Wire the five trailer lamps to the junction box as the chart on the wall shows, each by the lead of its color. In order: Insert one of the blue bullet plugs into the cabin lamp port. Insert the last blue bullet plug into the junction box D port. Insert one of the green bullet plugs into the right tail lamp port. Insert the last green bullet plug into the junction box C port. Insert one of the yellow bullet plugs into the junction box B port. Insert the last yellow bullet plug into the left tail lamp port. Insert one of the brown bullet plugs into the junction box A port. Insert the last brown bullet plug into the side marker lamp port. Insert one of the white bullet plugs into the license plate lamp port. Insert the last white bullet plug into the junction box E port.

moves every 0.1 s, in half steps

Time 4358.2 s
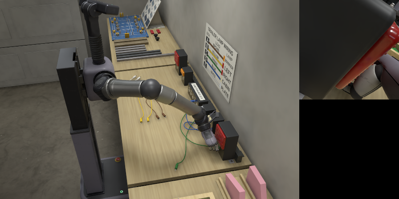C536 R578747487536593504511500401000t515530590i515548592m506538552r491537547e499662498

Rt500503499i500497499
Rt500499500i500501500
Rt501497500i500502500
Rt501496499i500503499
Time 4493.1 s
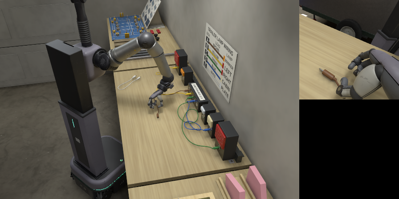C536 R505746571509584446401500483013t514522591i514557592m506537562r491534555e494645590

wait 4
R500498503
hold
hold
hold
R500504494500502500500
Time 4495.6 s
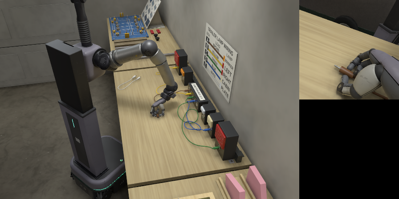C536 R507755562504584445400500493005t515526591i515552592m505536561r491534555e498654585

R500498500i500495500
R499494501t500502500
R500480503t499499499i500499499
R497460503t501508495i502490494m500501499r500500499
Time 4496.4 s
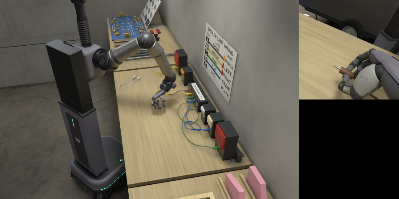C536 R510744571513584447402501478001t515528590i516547591m505536558r491534552e494645589

R528478615500436497500t501511495i502490495r500500498
R528486621501432499500t502513493i502487492m500500497r500500498
R528490624503432497500t503516491i503485490r500500498
R528490624504432499500t503518489i504483488m500500498r500501498
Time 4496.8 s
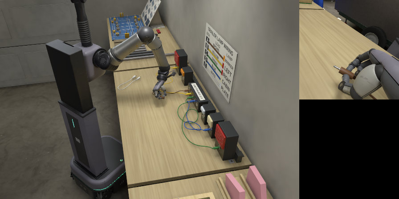C536 R516742592533584457419502441001t515528590i516546591m505536555r491534550e494641601

R528492624504432499500t503520487i504481486m500501498r500501498
R529494623504432499500t504522485i505480484
R529496623504432499500t504523484i505479483r500501499
R529496623504432499500m500501499r500501499
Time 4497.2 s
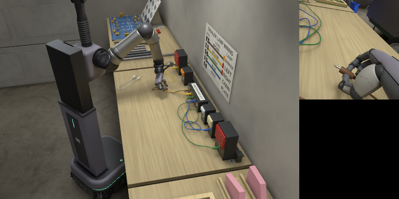C536 R522741614548584476451504413001t515529590i516546591m505537553r491535548e492640614

R529498623504430499500
R529498623503430500500t502519488i504482487r500501499
R533502618503432500500t502515491i503485490m500500499r500501499
R539506612503438500500t502513493i503487492
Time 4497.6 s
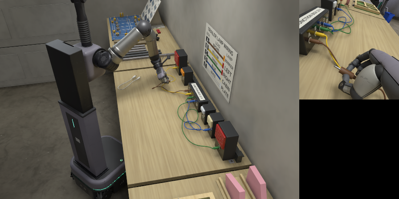C536 R528741637553585499490505401002t515528590i516546591m505538552r491536547e490641624

R548516597503448500500t502514492
R559526574503464500500t503517490i504484489
R559530546503478500500t503519488i504482487
R549526525t503521486i504481485
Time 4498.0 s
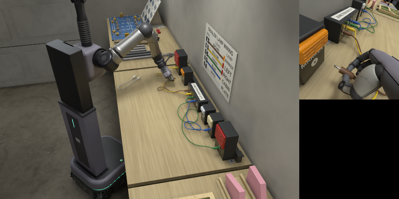C536 R536745649552585511511506401002t515528590i516546591m505538552r491537546e492646630

R530518509t503523484i505479483
Rt503520488i504482487
Rt503515492i503486491m500500499r500500499
Rt502511494i502490494
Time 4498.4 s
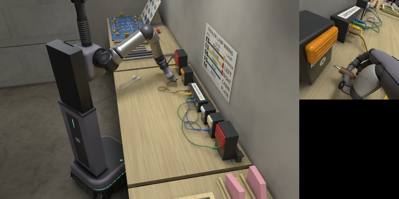C536 R541747650552585513512507401002t515528590i516546591m505538552r491537546e493649631

hold
Rt501511494i502490494m500500501
hold
hold
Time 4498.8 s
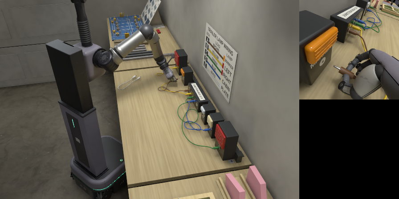C536 R541747650552585513512507401002t515528590i516547592m505538552r491537546e493649631

hold
R497496500
hold
hold
hold
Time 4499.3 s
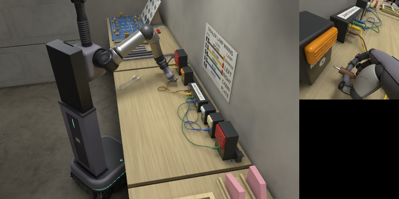C536 R540747650552585513512507401002t515528590i517547592m505538552r491537546e493649631

R501498501499502504500
R504498501499504510500
R511498503499506518500t503511495r500500501
R516498504499508524500
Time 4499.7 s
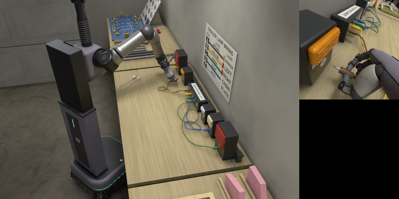C536 R541747650549587511511507401002t515528590i517547592m505538552r491537546e494650630

R517496505498508523500
R516496504499508518500
R514496503
R514498503499502504500
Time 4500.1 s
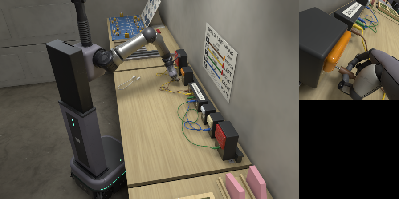C536 R544747651537593508504507400002t516528590i517547592m505538552r491537546e497653627

R513498504
R510498504
R509498503
hold
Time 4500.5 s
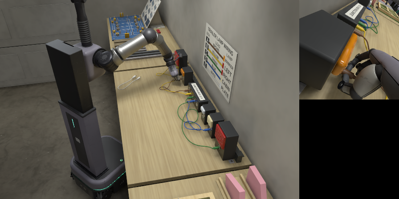C536 R546747651536593508504507400002t516528590i517547592m505538552r491537546e497655628

R504498501
R503498500t503514493i502487491
Rt503516492i502485490
Rt503518490i503483488
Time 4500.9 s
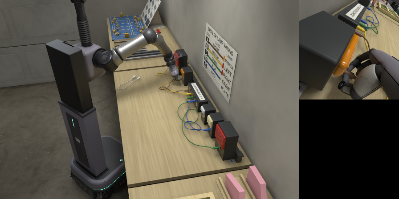C536 R547747651536593508505507400002t515528590i516546591m505538552r491537546e497655628

Rt504520488i504482487
Rt505523485i505479484
R504498501
R510498504i505480484
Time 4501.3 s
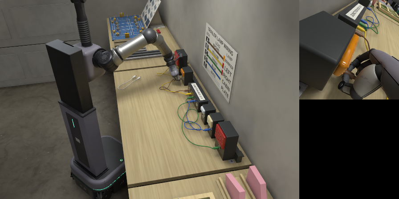C536 R547747651536593508505507400001t515528590i516546591m505538552r491537546e497655628

R516498504
R520498505
R520498505
R523498508
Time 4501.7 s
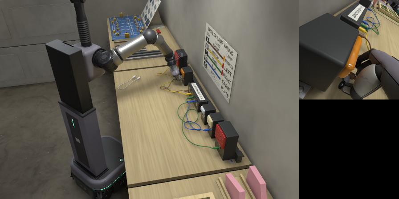C536 R549747652536593508504506400001t514528589i516546591m505538552r491537546e498656629

R524498509
R524500509t504522485i505479482
hold
hold
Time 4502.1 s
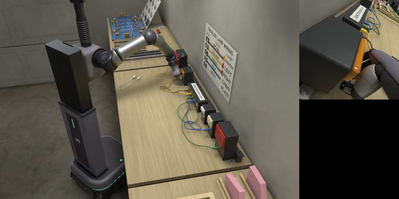C536 R550747652536593507504506400000t512530589i516547591m505538552r491537546e498658629

R506498506
R499498501
R493498499
R490498499
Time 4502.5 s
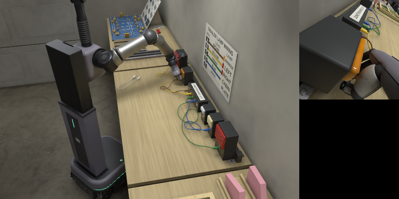C536 R550747652537593508504507400001t513529589i516547591m505538552r491537546e498657629

R490498499
Rt504520487i504480485
R497496500t504521486i505479484
R501496501t504522485i505479483
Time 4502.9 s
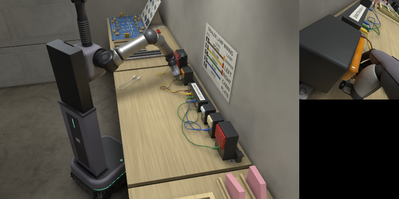C536 R550747652537593508505507400001t514529589i516547591m505538552r491537546e498656628

hold
Rt504518488i504481486
Rt503514492i503485490m500500499
Rt503515491i503484489
Rt504518489i504482487m501500500
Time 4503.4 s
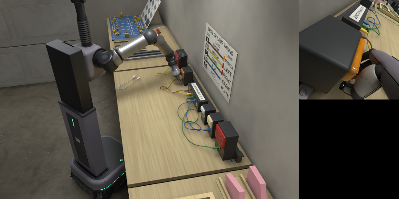C536 R550747652537593508504507400001t513529589i516547591m505538552r491537546e498656628

Rt503515492i503485490m500500501
Rt501505497i501494497
R499498501t500499500i500501500m499500500
Rt500498500i500502500
Rt500497500i500503500
Rt500496500i500503500
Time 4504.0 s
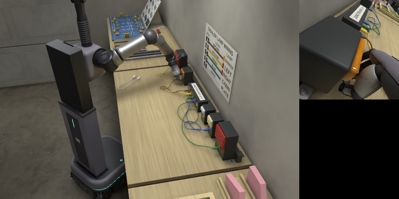C536 R550747652537593508505507400006t512526589i516550592m505538552r491537546e498656628

Rt501493501i499508500m500499504r500499504
Rt502496501m501498506
Rt501499501i499504500m500499507r500499504
Rm500500505r500499504
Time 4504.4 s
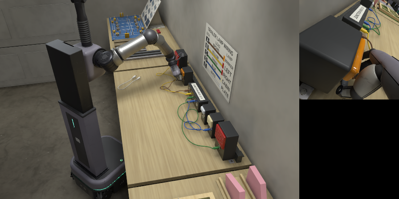C536 R550747652537593508505507400013t514521590i515557592m505536559r491535551e498656628

R497496500m500500504r500499504
R490488499501500496500t501500500m500500502r500499504
R479476499501500490500m500500502
R453460505501496482500m500500502e469446509
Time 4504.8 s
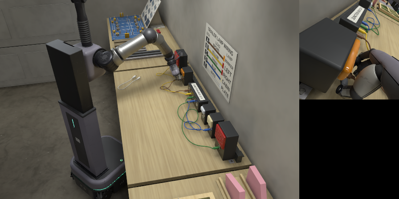C536 R549746652539592508505507400012t514522591i514557592m505536561r491534555e497654628

R430452515500490475500m500500501e455434518
R409460540501478479500e448440531
R398478563500468486500
R394494578498460493500
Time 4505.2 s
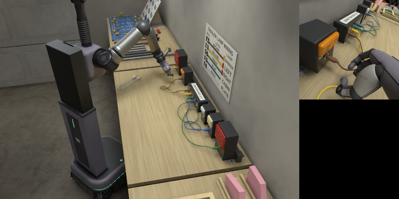C536 R533739660549586515520506402012t515522591i514557592m505536562r491534555e489644633

R393502585497456497500
R394504587497454497500
R393502588497454497500
R391502587499454496500
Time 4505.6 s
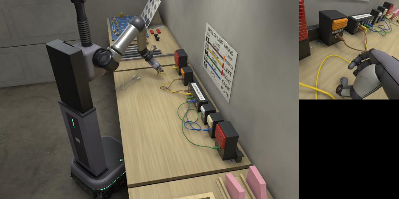C536 R517739674545585525543504410012t515522591i514557592m505536562r491534555e480642642

R391502587500456497500
R393502585500456497500
R394502587500456497500
R394504587500454497500
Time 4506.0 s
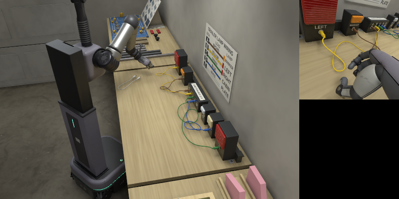C536 R495740691538585538568502427012t515522591i514557592m505536562r491534555e471642651

R395504585500454497500
R402512581500458497500
R412520571500462497500
R439530549500474497500e488536533
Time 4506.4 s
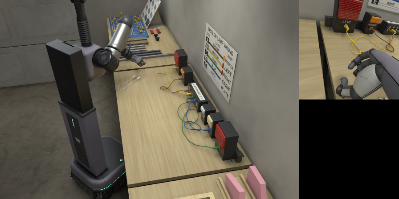C536 R478743705529584546584500446012t515522591i514557592m505536562r491534555e462645659

R465530528501484499500e503534523
R487522510
hold
hold
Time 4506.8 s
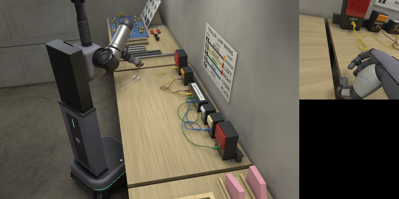C536 R476746708527584547587500450012t515522591i514557592m505536562r491534555e462650662

hold
hold
hold
R501500499
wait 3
B499500500
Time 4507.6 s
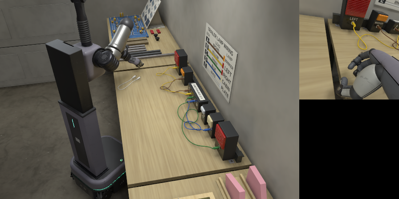C536 R476746708527584547587500450012t515522591i514557592m505536562r491534555e462650662

B492497500
R499498499 B480492500
B466486500
B455481501
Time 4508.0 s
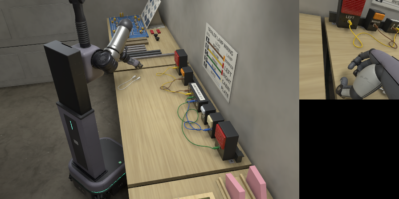C536 R474747703527584547587500450012t515522591i514557592m505536562r491534555e459649654

B448478501
B446478501
B450479500
B457482500
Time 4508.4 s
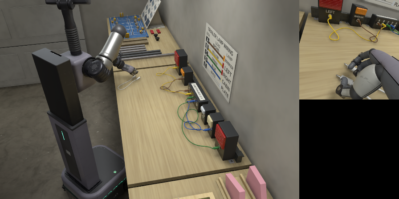C536 R465746676527584548587500450012t515522591i514557592m505536562r491534555e452650631

B468487500
B482493501
hold
hold
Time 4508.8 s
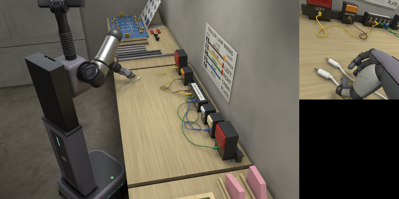C536 R462746667527584548587500450012t515522591i514557592m505536562r491534555e449650622

hold
hold
hold
hold
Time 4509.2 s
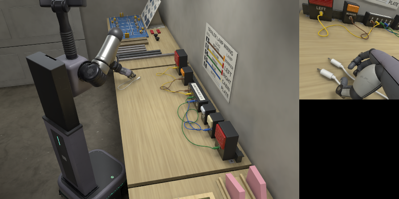C536 R463746668527584547587500450012t515522591i514557592m505536562r491534555e449650622

hold
hold
R503502506496500501500
R506508514493500504500
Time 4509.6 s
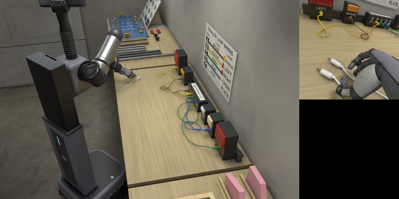C536 R462746668527584547587500450012t515522591i514557592m505536562r491534555e449650622

R513516527485498510500
R519524538479498513500
R521530539479498510500
R518534534485498507500
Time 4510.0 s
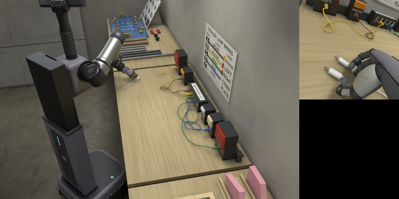C536 R465751673521590538587500451012t515522591i514557592m505536562r491534555e452655624

R512530522490498504500
R504524513
hold
hold
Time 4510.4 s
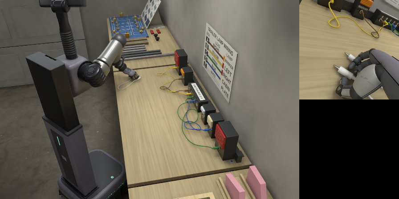C536 R467755676519592534588500452012t515522591i515556592m505536562r491534555e453660626

R500500500
hold
hold
Rt500505500i500495500
hold
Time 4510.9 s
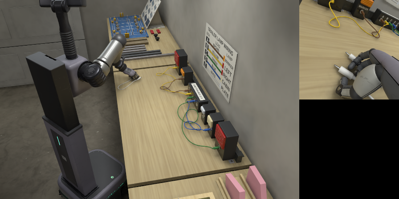C536 R467755676519592534588500452011t515522591i514556592m505536562r491534555e453660626

Ri501495500
Ri501495500
Rt500502500i501495500
Ri500495500
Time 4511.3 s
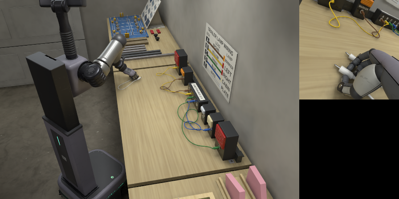C536 R467755676519592534588500452004t515526591i516549592m505536562r491534555e453660626

Rt500502499i500496498
Rt501512493i502488492m500500498r500500498
Rt503521487i505481485m500500497
Rt502518489i503484488r500500498
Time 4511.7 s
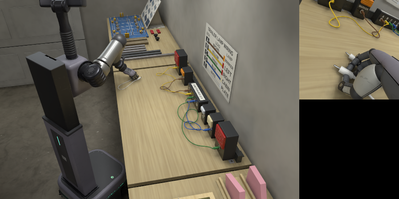C536 R467756676519592534588500452001t515528589i517547591m505536560r491534554e453660626

Rt502517491i502484490m500500497r500500498
Rt502515493i503486492r500500498
Rt502510496i502490495m500500497r500500498
R500494500i502489494r500500498
